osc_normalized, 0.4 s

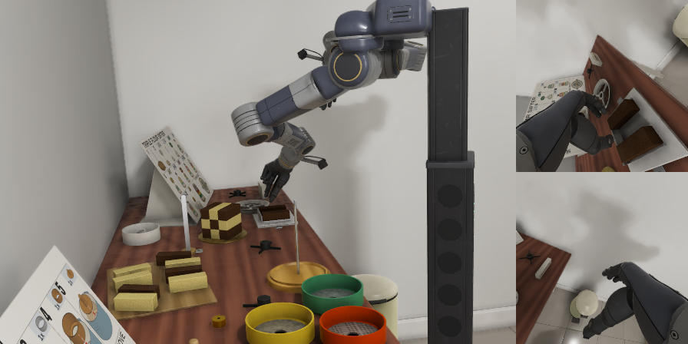R 319 -406 346, 12 5 -99, 29 -96 -2, 96, tips 15 -12 123, 21 106 124, 4 106 125, -13 107 122, -28 104 102. L 441 -154 80, 42 22 -88, -49 87 -1, 41, tips 15 -19 125, 24 -74 126, 7 -75 125, -10 -41 63, -22 -39 57. Base. Camera -161 1474 515, 36 -91 -20, -93 -35 -7

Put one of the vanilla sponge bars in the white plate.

[0.000, 0.002, 0.001, 0.000, 0.000, 0.000, -1.00, 0.000, 0.000, 0.000, 0.000, 0.000, 0.000, 0.000, 0.000, 0.000, 0.000, 0.000, 0.000, 0.000, 0.000, 0.000, -0.022, 0.507, 0.256, 0.045, -0.031, 0.009, 0.19, -0.001, -0.013, 0.000, 0.000, 0.009, 0.000, 0.000, 0.009, 0.000, 0.000, 0.000, 0.008, -0.002, 0.000, 0.007, 0.000, 0.000, 0.000]
